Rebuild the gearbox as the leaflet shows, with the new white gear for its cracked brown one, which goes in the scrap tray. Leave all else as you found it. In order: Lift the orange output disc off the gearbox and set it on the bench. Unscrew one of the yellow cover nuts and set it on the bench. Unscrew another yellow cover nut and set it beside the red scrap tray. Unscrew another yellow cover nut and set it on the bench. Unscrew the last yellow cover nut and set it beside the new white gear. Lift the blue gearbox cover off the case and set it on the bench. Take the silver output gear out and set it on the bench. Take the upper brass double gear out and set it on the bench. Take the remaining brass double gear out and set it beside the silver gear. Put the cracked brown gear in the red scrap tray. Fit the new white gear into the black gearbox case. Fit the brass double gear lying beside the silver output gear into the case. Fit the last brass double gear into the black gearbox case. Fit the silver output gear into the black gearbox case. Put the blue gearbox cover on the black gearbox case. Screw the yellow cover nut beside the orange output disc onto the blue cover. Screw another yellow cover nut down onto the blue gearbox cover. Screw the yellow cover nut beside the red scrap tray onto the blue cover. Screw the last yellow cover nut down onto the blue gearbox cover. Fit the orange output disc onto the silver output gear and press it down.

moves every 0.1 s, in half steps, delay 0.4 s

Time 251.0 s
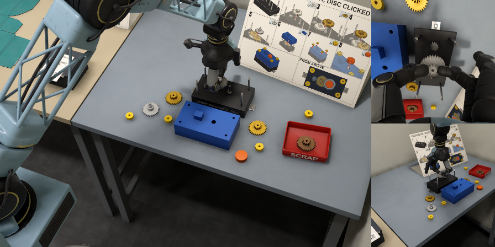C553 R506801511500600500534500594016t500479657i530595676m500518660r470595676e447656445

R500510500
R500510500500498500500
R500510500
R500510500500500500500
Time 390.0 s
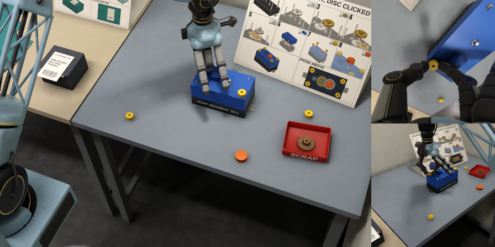C553 R495792524500600501525500403019t500479675i530627655m500521679r470626655e414658474

R514438493500482500500t500495500m500504499
R539450480500448500500t500492501i500499501m500507500r500499501
R562468473500422500500m500506500
R569482469500416502500
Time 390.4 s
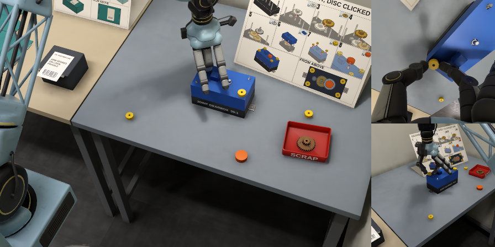C553 R495791524500600500525500403022t500478675i530627655m500523679r470626655e413657473

R571488469500416500500i500499501r500499501
R571494469500418500500
R571498467500418500500
R571500467500418500500
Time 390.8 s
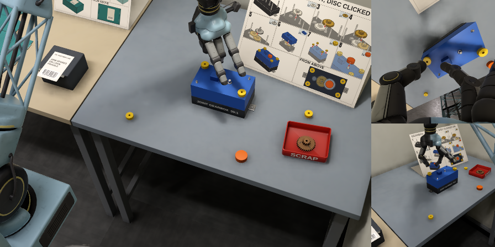C553 R504780520500600500562500422034t500471676i530626656m500528678r470626656e421653465

R571504469500418500500
R571504469500418500500
R571506469502418499500
R569508469502418500500
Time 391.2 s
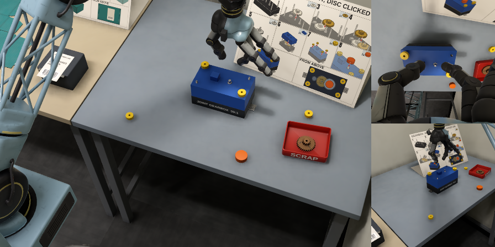C553 R519779514500600500596500472036t500470676i530625657m500529678r470625657e435656458

R569510467500418500500
R569514469500418500500
R569518469500418498500
R569520469500418498500
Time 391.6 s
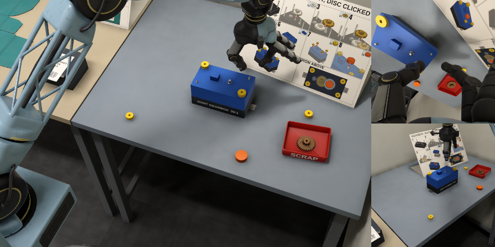C553 R535780507500600500594500533036t500470676i530625657m500529678r470625657e448661450

R567522470500418500500
R566528472500418500500
R564532472502418500500
R560538473502418499500
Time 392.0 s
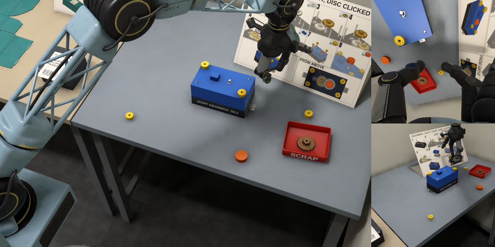C553 R550783500500600500558500582036t500470676i530625657m500529678r470625657e461669443

R555546474500418498500
R548554478500418498500
R539564484500418500500
R525566489500422500500
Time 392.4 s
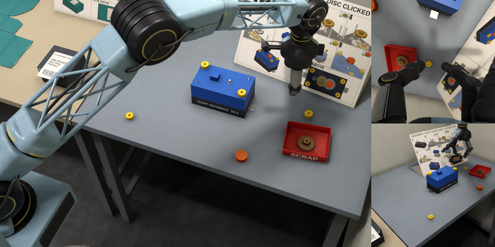C553 R564789495499600500500500600036t500470676i530625657m500529678r470625657e473681437

R511550496500450498500
R502526500
R498510500
hold
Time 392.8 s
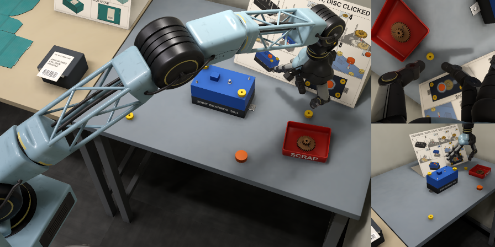C553 R573801490499600500442500581036t500470676i530625657m500529678r470625657e482694433

hold
hold
R500498500
hold
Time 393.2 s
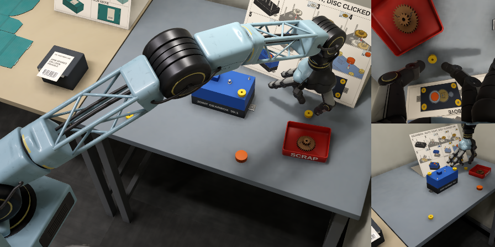C553 R574807490500600500431500572036t500470676i530625657m500529678r470625657e483696432

R500512500
R502536500
R502548500
R502538500
R500520500
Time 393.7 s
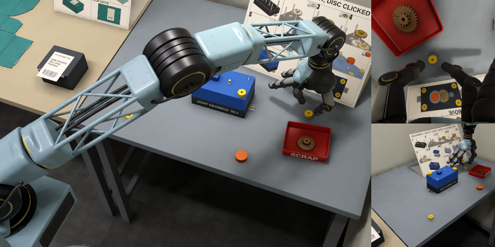C553 R574807490500600500431500572036t500470676i530625657m500529678r470625657e483696432

R500508500
hold
hold
Rt500504500m500496500
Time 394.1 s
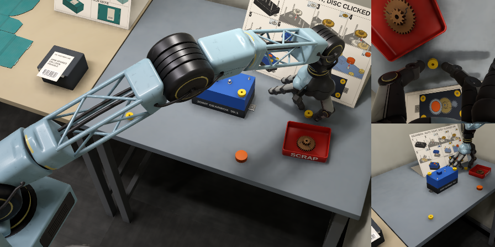C553 R574815490500600500431500572036t500470676i530625657m500529678r470625657e484701433

Rt500505500m500495500
Rm500495500
Rt500505500m500495500
Rt500505500m500495500
Rt500505500m500495500
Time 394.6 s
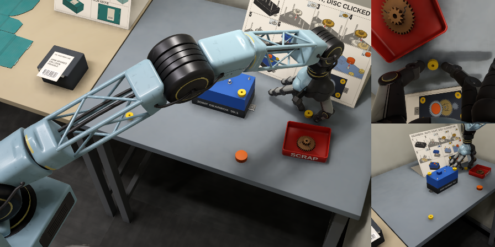C553 R574816490500600500431500572032t500472676i530625657m500527678r470625657e484701433

Rt500505500m500495500
Rt500502499m500497499
Rt500505498i500497503m500491497r500497502
Rt500508496i500493506m500486494r500493506
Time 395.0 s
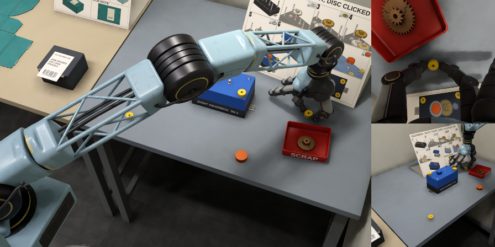C553 R574816490500600500431500572023t500476676i530625657m500522678r470625657e484701433

Rt500509496i500491508m500485494r500493506
Rt500510497i500492507r500492506
Ri500492506r500492506
Ri500492506r500492506
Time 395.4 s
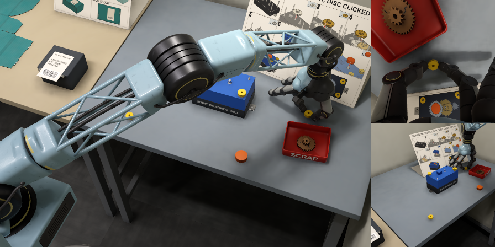C553 R574816490500600500431500572020t500477676i530623659m500520678r470622659e484701433

Rt500509497i500494504r500492505
Ri500503498r500506495
Ri500502498r500506496
Ri500503498r500506496
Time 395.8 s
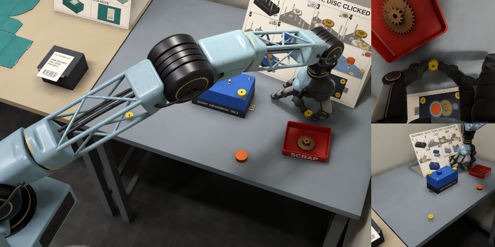C553 R574816490500600500431500572019t500478675i530611669m500520678r470613666e484701433

Ri500502498r500506495
Ri500505497r500504497
Ri500503498r500506495
hold
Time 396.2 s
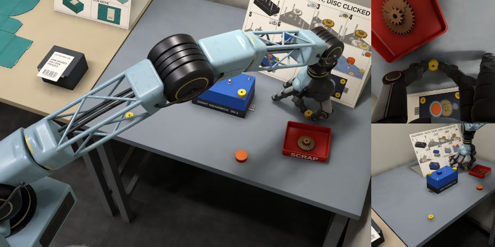C553 R574816490500600500431500572019t500478675i530610669m500520678r470617664e484701433

hold
hold
hold
R498488500i500508493r500504496
R498472500500494500500
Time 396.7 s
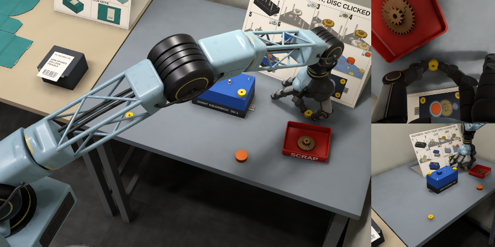C553 R574816490500600500431500572019t500478675i530614666m500520678r470622659e484701433

R496440501500470500500
R488416506500442500500i500507494
R473398512500422500500i500507494
R452394520500412502500i500507494
R432402529500410502500
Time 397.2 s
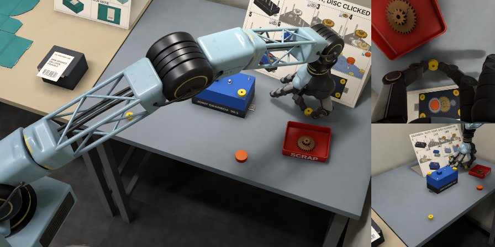C553 R574810490500600500424500566019t500478675i530617664m500520678r470626656e483697432

R416418536500410502500
R402440543500408502500
R394458549500408502500
R392478549500412502500
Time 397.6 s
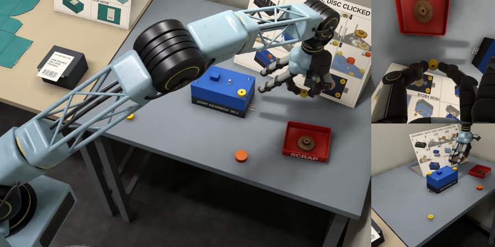C553 R564788494500600500400500509019t500478675i530623659m500520678r470626655e478681427

R397494546500418502500e483470484
R422512533500434502500e510500474
R448524521500452502500e539534456
R468528513500468502500e553554449
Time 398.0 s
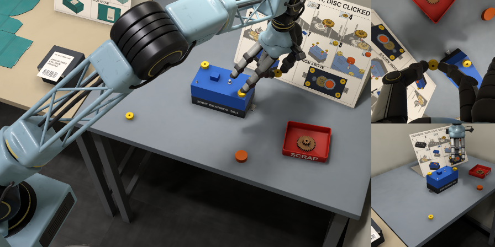C553 R546779503501600500413501451019t500478675i530624658m500520678r470626655e472670424

R484520508501484502500e536540467
R495512503e515518489
R498508501e504506499
R500504500e502502500
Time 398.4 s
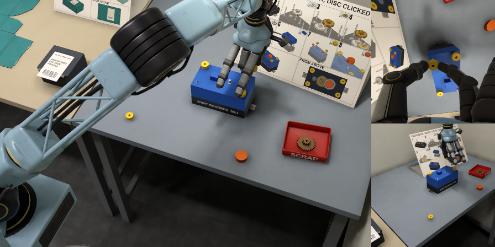C553 R530783509500600500445500417019t500478675i530624658m500520678r470626655e476672415

R500500500500500500500
hold
R500500500
R498504500
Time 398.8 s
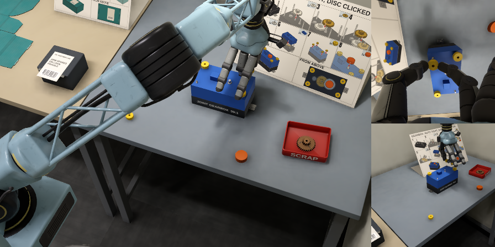C553 R529784510500600500446500416019t500478675i530624658m500520678r470626655e477674414

R498506501
R498508501
R500510502
R500512500
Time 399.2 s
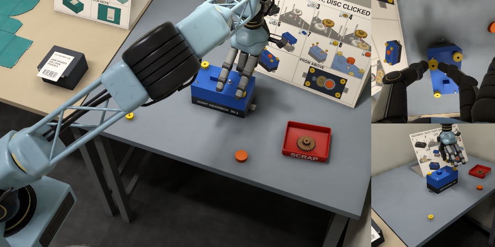C553 R529785510500600500447500415019t500478675i530624658m500520678r470626655e477674414

R500510500
R498510500
R498510500
R500512500
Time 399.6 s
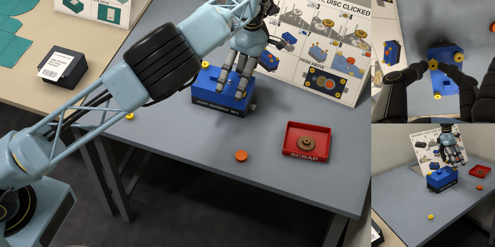C553 R529787510500600500447500416019t500478675i530624658m500520678r470626655e478675415

R500510500
R500508500
R500504498
hold
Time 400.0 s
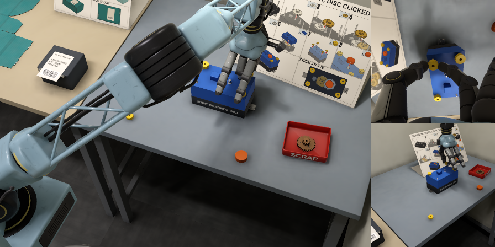C553 R529789510500600500447500415019t500478675i530624658m500520678r470626655e478676415

R500502500
R500504500
hold
R500502500
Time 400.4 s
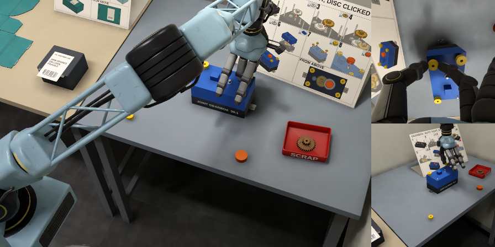C553 R529790510500600500447500416019t500478675i530624658m500520678r470626655e479676415

R500502500
R500506500
R500506500
hold
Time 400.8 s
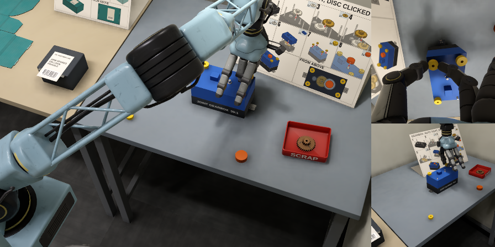C553 R529791510500600500447500416019t500478675i530624658m500520678r470626655e479677415

hold
R500502500500538500500
R500502500500576500500
R500502500500590500500
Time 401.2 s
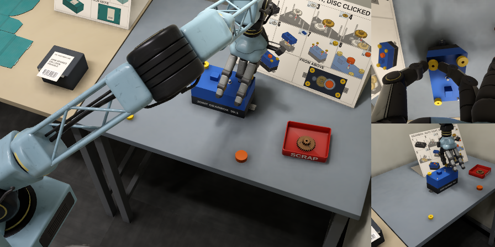C553 R529792510500600500447500416019t500478675i530624658m500520677r470626655e479677416

R500502500500590500500e480482522
R500502500500592500500
R500502500500592500500
R500500500500590500500
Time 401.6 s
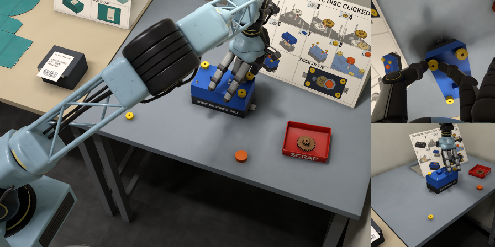C553 R529792510500600500416500446019t500478675i530624658m500520677r470626655e476674419

R500500500500592500500
R500502500498594500500
R498502500498594500500e480488526
R500500500500594500500
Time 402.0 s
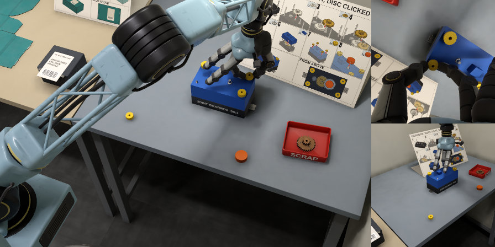C553 R529792510500600501401500511019t500478675i530624658m500520677r470626655e471670424

R498500500500594500500
R498500500500594500500
R498500500500594500500
R498500500500594500500
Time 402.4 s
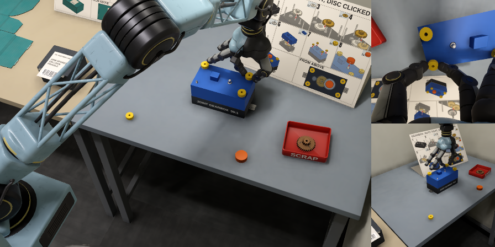C553 R529792510500600500432500573019t500478675i530624658m500520677r470626655e467667430

R498500501500594500500
R498500501500594500500
R500500500500594500500
R498500501500594500500
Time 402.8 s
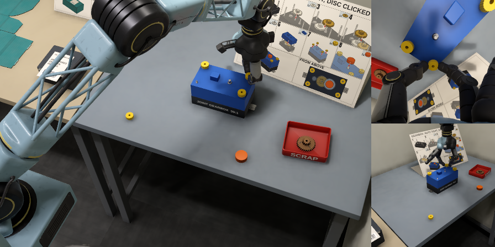C553 R529792510500600500496500600019t500478675i530624658m500520677r470626655e461664436

R498500501500594500500
R498500501500594500500
R498500501500594500500
R500500502498594500500
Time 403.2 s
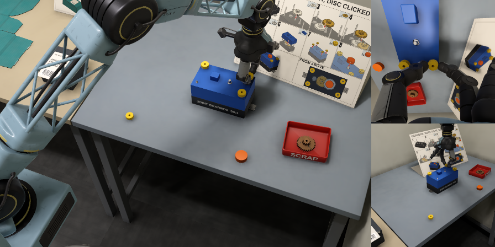C553 R529792510500600500562500579019t500478675i530624658m500520677r470626655e456663443

R500500502498592500500e479502528
R498500501500592500500
R498500501500594500500
R499500504500594500500
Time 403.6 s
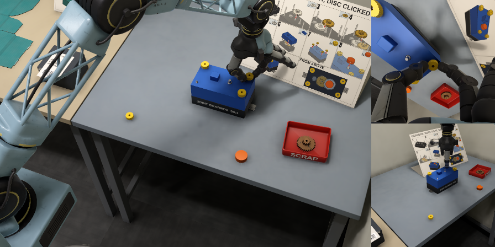C553 R529792510500600500598500519019t500478675i530624658m500520677r470626655e451662450

R500500502500594500500
R500500502500594498500
R500500502498594500500
R500498502500594500500
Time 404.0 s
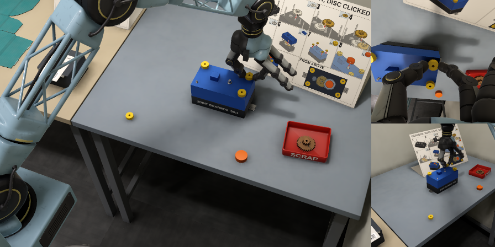C553 R529792510500600500587500451019t500478675i530624658m500520677r470626655e446663456

R500500502500594500500
R500498502500594500500
R500500502498594500500
R500500502500594500500
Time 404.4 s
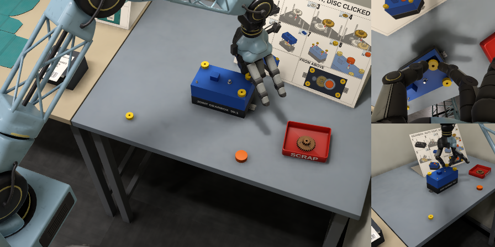C553 R529792510500600500543500410019t500478675i530624658m500520677r470626655e442664461

R500500502500594500500
R500498502500594500500
R500498502498594500500
R500500502500580500500
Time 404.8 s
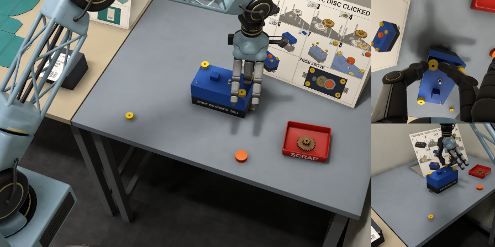C553 R529792510500600500465500406019t500478675i530624658m500520677r470626655e436667469

R500500502500544500500
hold
hold
hold
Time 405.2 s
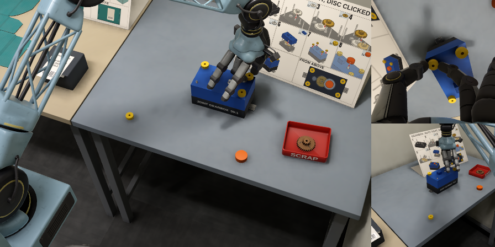C553 R529792510500600500415500448019t500478675i530624658m500520677r470626655e431671476

R498498500500512500500t500505498i500501499m500491497
R498500500500524500500t500501500i500501500m500498500e489510514
R498500500500524500500t500499500m500501500e479522530
R498498500500510500500e476526533
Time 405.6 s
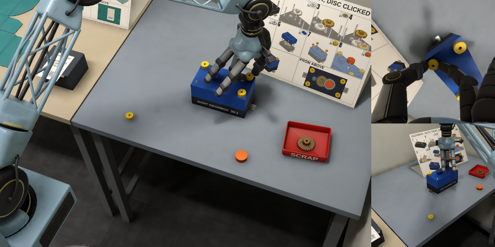C553 R529792510500600500412500453019t500478675i530624658m500520677r470626655e431672476

R498498500500470500500m500501500e489508512
R500498498500432500500t500500499i500502498m500502500
R500498498500412500500t500497499m500504500
R500500498500408500500t500496499m500504500
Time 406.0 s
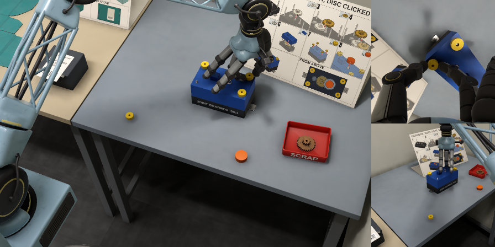C553 R529792510500600500406500466022t500476676i530622660m500521678r470626655e427675481

R500500500500408500500
R502498499500408500500t500497500m500502500r500499501
R500498500500406500500t500499501i500504497
R500498500500406500500t500499501i500504496m500501500
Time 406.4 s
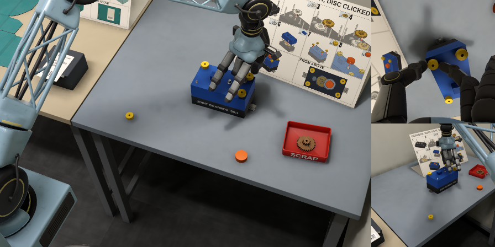C553 R529792510500600500440500420027t500474675i530621661m500524678r470626655e430672477

R500500498500408500500r500499501
R500500500500408500500m500501500
R500498500502408500500
R500498500502408500500
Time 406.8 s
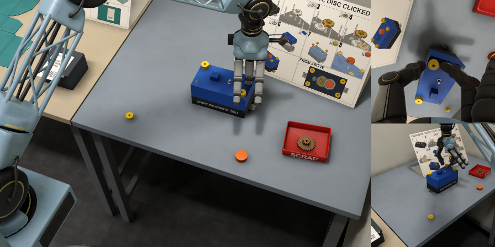C553 R529792510500600500506500400032t500471676i530623659m500526678r470625656e434668471

R502500499500408500500
R500500500500408500500
R500500500500406500500
R500500500500406500500
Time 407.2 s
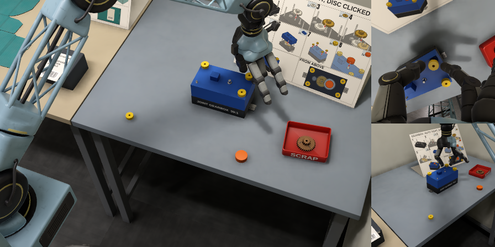C553 R529792510500600500569500427033t500471676i530625657m500527678r470625656e439665464

R500500500500404500500
R500500500500404500500
R500500500500404502500
R500500500500404502500
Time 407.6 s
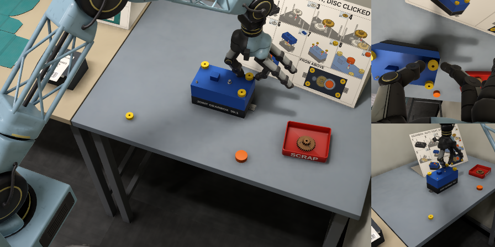C553 R529792510500600500599500489033t500471676i530625657m500527678r470625657e444663458

R500500500500404500500
R498498500502404500500
R498498501500404500500
R500500500500404500500
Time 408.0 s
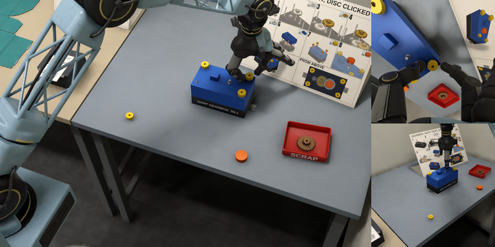C553 R529792510500600500582500558033t500471676i530625657m500527678r470625657e449663452

R500500500500404500500
R500500498500404502500
R500500500500404502500
R498500500500404500500
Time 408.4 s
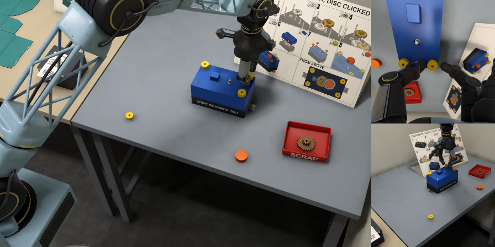C553 R529792510501600500532500595033t500471676i530625657m500527678r470625657e453662446

R498500500500404500500
R498500500500404500500
R500502500500406500500
R500500498500408500500
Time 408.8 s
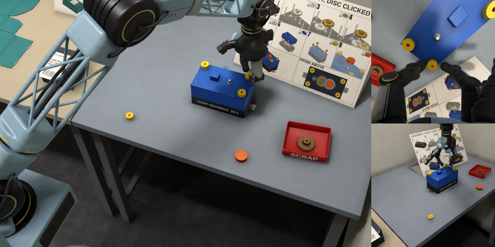C553 R529792510500600500453500588033t500471676i530625657m500527678r470625657e460663438

R500498498500408500500
R500500500500408502500
R500502500500408502500
R500502500500406500500
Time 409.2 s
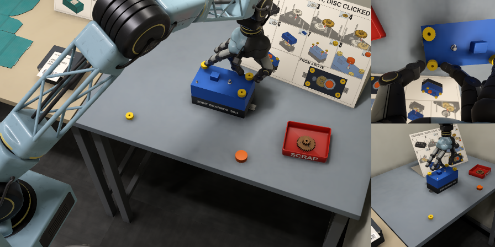C553 R529792510500600500407500536033t500471676i530625657m500527678r470625657e464665432

R500500498500410500500
R500500498500432500500
R500502500502456500500
R500500500500468500500
